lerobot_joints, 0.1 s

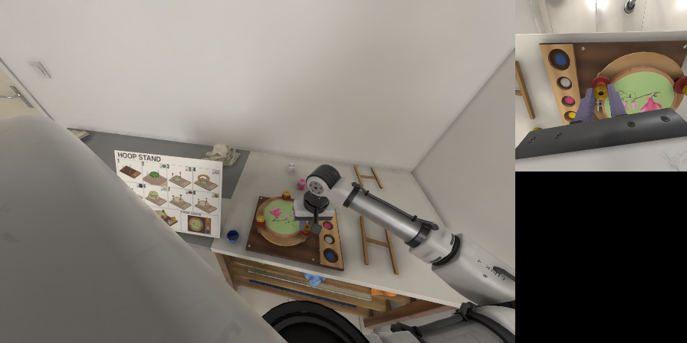R joints 49 89 -89 133 90 -92 -134, 577 103 107, 0 -1 -100, -61 79 -1, 24. Torso joints 645. Base. Camera 236 51 642, 58 45 -68, 61 -79 0
{"j1.pos": 49.0, "j2.pos": 88.8, "j3.pos": -88.6, "j4.pos": 132.8, "j5.pos": 89.9, "j6.pos": -92.5, "j7.pos": -133.9, "grip.pos": 22, "t1.pos": 645.2, "forward.pos": 0.0, "left.pos": 0.0, "turn_left.pos": 0.0}

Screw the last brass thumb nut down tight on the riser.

{"j1.pos": 49.0, "j2.pos": 88.3, "j3.pos": -88.6, "j4.pos": 132.9, "j5.pos": 89.2, "j6.pos": -93.0, "j7.pos": -105.3, "grip.pos": 0, "t1.pos": 646.2, "forward.pos": 0.2, "left.pos": -0.1, "turn_left.pos": 0.0}
